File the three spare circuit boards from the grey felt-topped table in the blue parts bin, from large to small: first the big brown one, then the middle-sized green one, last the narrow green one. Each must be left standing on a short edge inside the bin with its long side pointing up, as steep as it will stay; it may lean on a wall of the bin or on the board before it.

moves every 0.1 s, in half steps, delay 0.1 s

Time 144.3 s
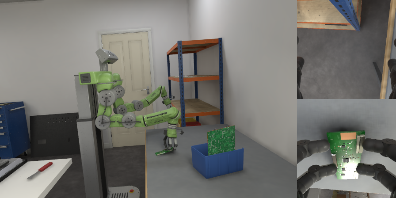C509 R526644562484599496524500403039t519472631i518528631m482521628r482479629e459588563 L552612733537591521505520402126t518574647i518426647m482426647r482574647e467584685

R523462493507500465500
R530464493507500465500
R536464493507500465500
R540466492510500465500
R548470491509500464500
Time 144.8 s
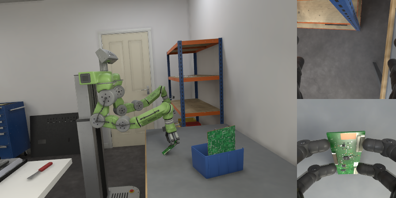C509 R535633561517598504524499403039t519472632i518528631m482521629r482478630e450594562 L552612733537591521505520402126t518574647i518426647m482426647r482574647e467584685

R556474489509500464500i500493497m500499499r500501499
R562476489509500464500t500506497i500491497m500498499r500502499
R565478490507500465500m500497499r500503499
R560476491505500469500t500507497i500489496m500497499r500504499
R539464493504500480500t500508497i500488496m500497499
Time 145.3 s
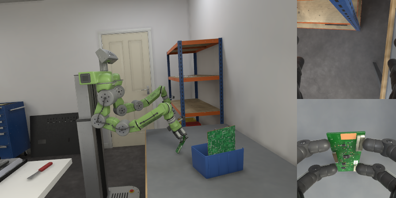C509 R552626559548587512524500403039t519473631i518528631m482520629r482479629e451600560 L552612733537591521505520402126t518574647i518426647m482426647r482574647e467584685

R515456496502500490500t500508496i500488495r500503498
R502470499t500507497i500489496m500500499r500500499
Rt500505497i500492497m500503501r500497501
Rt500504498i500493498m500505502r500495502
hold
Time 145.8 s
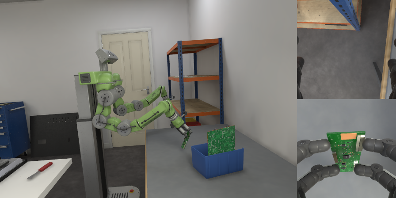C509 R557618558556582513524500403039t519473631i518528631m482518628r482482628e453600559 L552612733537591521505520402126t518574647i518426647m482426647r482574647e467584685

Rm500502501
hold
R504492492500506497500
R512480480502516496500
R518468466500526494500
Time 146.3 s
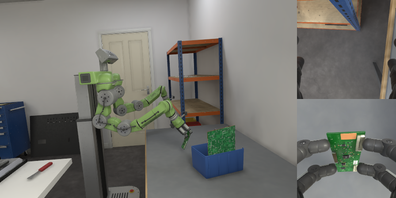C509 R558619558556582513523500403039t519472631i518528631m482522629r482478629e453600559 L552612733537591521505520402126t518574647i518426647m482426647r482574647e467584685

R525460458501532492500
R531452450499538490500
R535446442499544490500
R538440439498548488500
R539440438495550488500t500505498i500492497m500499499r500502499
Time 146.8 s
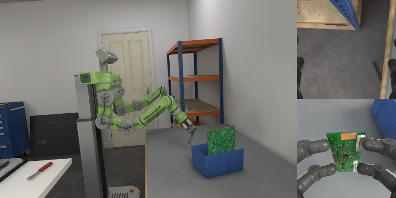C509 R566607545563577493490500401039t519472631i518527631m482522629r482478629e460597558 L552612733537591521505520402126t518574647i518426647m482426647r482574647e467584685

R540440439495550488500t500506498i500491497m500497499r500503499
R540442439494548490500i500490496
R539446438492548488500t500507497i500489496m500496499r500503499
R542452438491550489500t500508497i500488495r500503499
R542462438492550491500
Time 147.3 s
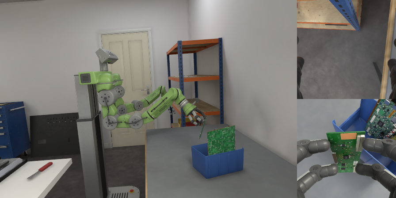C509 R577592529561571464450500413039t519472631i518527631m482519629r482481628e475588558 L552612733537591521505520402126t518574647i518426647m482426647r482574647e467584685

R540474439491548492500m500499499
R537488442489544493500t500508496
R536498446489542493500
R531502453492536494500
R527504461493530495500
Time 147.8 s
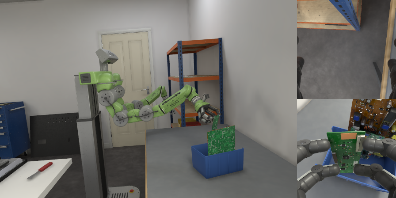C509 R589585510541562433415499447039t519473631i518528631m482517627r482483628e492576558 L552612733537591521505520402126t518574647i518426647m482426647r482574647e467584685

R521506466493526498500
R516506473493522498500
R510504481496514498500
R504500492
Rt500506497i500491496m500503501r500497501
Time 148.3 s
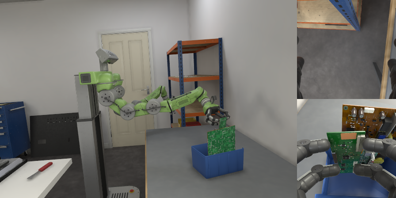C509 R595587502525557422405499468039t519473631i518528631m482517627r482483628e503566557 L553612733537591521505520402126t518574647i518426647m482426647r482574647e467584685

Rt500504498i500493498m500505502r500495502
hold
R497512500
R497534497499500498500
R499554493497500500500
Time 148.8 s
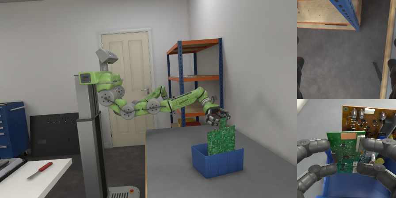C509 R595588501525557422405499468039t519473631i518528631m482521629r482479629e503566557 L552612733537591521505520402126t518574647i518426647m482426647r482574647e467584685

R499568490497500500500
R499574490497500500500
R499574490
R499566490499500498500
R498560491
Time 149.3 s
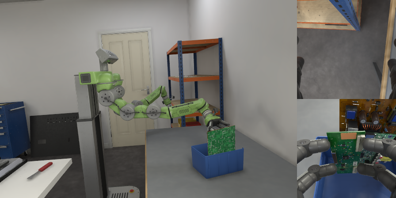C509 R596606499525555421405498468039t519473631i518528631m482522629r482478629e503574556 L552612733537591521505520402126t518574647i518426647m482426647r482574647e467584685

R499552493
R499544493
R499530490
R500518487
R501508486
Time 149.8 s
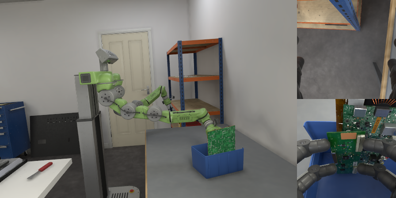C509 R597619497525555420405498469039t519473631i518528631m482522629r482478629e504577555 L552612733537591521505520402126t518574647i518426647m482426647r482574647e467584685

R500508487
R498506491
R497504497
R496502501
R496500501
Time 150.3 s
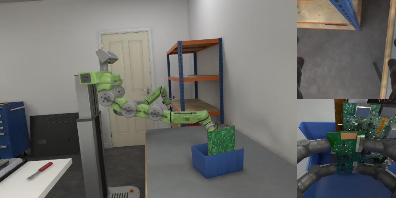C509 R598622494526555420405498469039t519473631i518528631m482522629r482478629e506575553 L552612733537591521505520402126t518574647i518426647m482426647r482574647e467584685

hold
hold
hold
hold
R494498500
R493496501i501493497
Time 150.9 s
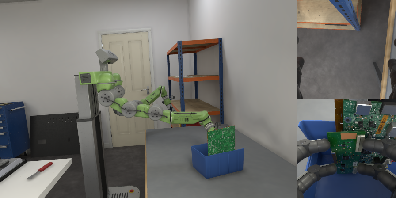C509 R598623494526555420405498468039t519473631i518528631m482522629r482478629e506575553 L552612733537591521505520402126t518574647i518426647m482426647r482574647e467584685

hold
hold
hold
R495498494
R494500490i501494498
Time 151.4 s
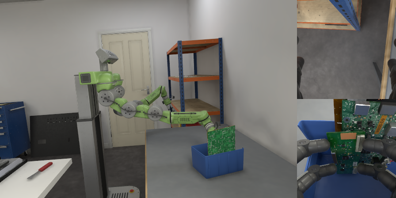C509 R597623494526555420405498468039t519472631i518527631m482522629r482478629e505576553 L552612733537591521505520402126t518574647i518426647m482426647r482574647e467584685

Ri501494497
Ri501494497
Ri501493497
Ri501493498
Rt500503499i501495498
Rt500501500i500498500
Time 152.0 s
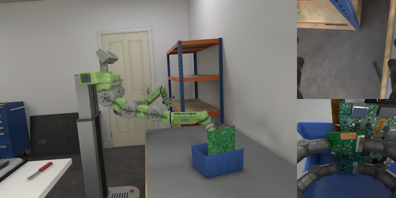C509 R597623493526555420405498468039t519472631i518527631m482522629r482478629e505576553 L552612733537591521505520402126t518574647i518426647m482426647r482574647e467584685

Rt500499500i500501500
Rt500498500i500502500m500502500r500498500
Rt500497500i500503500m500503500r500497500
Rt500496500i500505502m500508501r500492501
Rt500498500i500503500
Ri500501500m500506501r500494501
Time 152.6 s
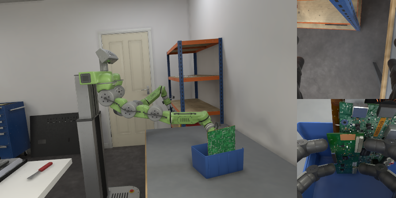C509 R597623493526555420405498468045t519469631i518530631m482525629r482475630e505576553 L552612733537591521505520402126t518574647i518426647m482426647r482574647e467584685

R494496502i500500499
R492488512
R488480526
R483472538
R482464550t499498502i500503503m500504504r500496504
